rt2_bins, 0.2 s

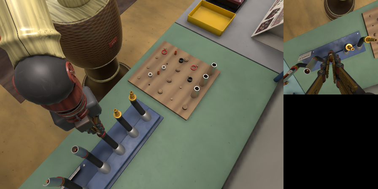R 505 -398 202, -1 -1 -100, 39 92 -1, 6. Camera 719 -423 711, -29 33 -90, 82 58 -5

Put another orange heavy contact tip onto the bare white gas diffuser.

0 128 128 128 129 127 46 254
